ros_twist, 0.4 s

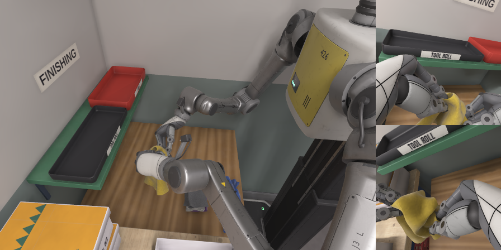R 533 66 281, -13 84 -52, 90 -12 -43, 0, tips 17 44 136, 25 55 136, 6 51 134, -11 51 131. L 562 119 336, 4 -74 -67, -100 -6 0, 0, tips 17 -40 136, 24 -55 136, 7 -56 137, -11 -51 132. Base. Camera 437 574 885, 3 -75 -66, -100 -8 4

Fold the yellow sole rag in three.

right_twist: {linear: {x: 0.000, y: 0.000, z: 0.000}, angular: {x: 0.00, y: 0.00, z: 0.00}}
right_gripper: {position: 0.000}
right_thumb: {thumb_x: 0.000, thumb_y: 0.000, thumb_z: 0.000}
right_index: {index_x: 0.000, index_y: 0.000, index_z: 0.000}
right_middle: {middle_x: 0.000, middle_y: 0.000, middle_z: 0.000}
right_ring: {ring_x: 0.000, ring_y: 0.000, ring_z: 0.000}
left_twist: {linear: {x: 0.000, y: 0.000, z: 0.000}, angular: {x: 0.00, y: 0.00, z: 0.00}}
left_gripper: {position: 0.000}
left_thumb: {thumb_x: 0.000, thumb_y: 0.000, thumb_z: 0.000}
left_index: {index_x: 0.000, index_y: 0.000, index_z: 0.000}
left_middle: {middle_x: 0.000, middle_y: 0.000, middle_z: 0.000}
left_ring: {ring_x: 0.000, ring_y: 0.000, ring_z: 0.000}
cmd_vel: {linear: {x: 0.000, y: 0.000}, angular: {z: 0.000}}
